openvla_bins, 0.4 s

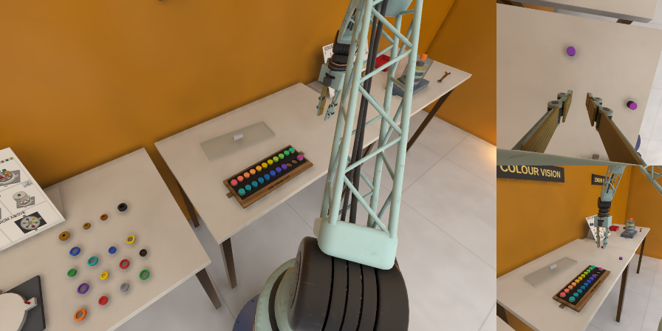R 389 -267 1168, 0 67 74, 58 61 -54, 38. Camera 1645, 0 -65 -76

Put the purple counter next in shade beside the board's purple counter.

171 87 170 128 128 128 55
